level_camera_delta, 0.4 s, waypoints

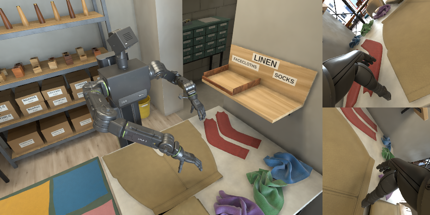R 76 805 589, 5 97 -25, 98 0 20, 81, tips 13 -10 103, 18 89 104, 3 90 105, -11 90 102, -24 88 86. L 174 825 1028, 0 100 0, -55 0 84, 81, tips 13 10 103, 18 -89 104, 3 -89 105, -11 -90 102, -24 -88 86. Base. Camera 907, -4 58 81, 100 8 0

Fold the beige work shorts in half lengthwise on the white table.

R500500499t500500500i500500500r500500500l500500500 L500500499500500500500 B519461616
